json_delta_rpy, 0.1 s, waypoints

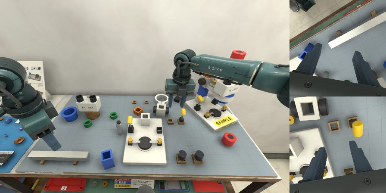R 554 -139 949, 0 0 -100, 0 -100 0, 42. L 339 275 1000, 1 0 -100, 69 72 1, 58. Base. Head 0 38. Camera 116 0 1329, 79 0 -61, 0 -100 0

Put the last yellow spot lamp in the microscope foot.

{"right": {"position": {"x": 12.7, "y": -44.6, "z": -8.9}, "rotation": {"roll": -0.4, "pitch": -0.5, "yaw": -1.3}}, "left": {"position": {"x": -0.1, "y": -0.8, "z": -0.7}, "rotation": {"roll": -0.1, "pitch": -0.1, "yaw": -0.2}}, "head": {"pan": 0.6, "tilt": 0.0}}
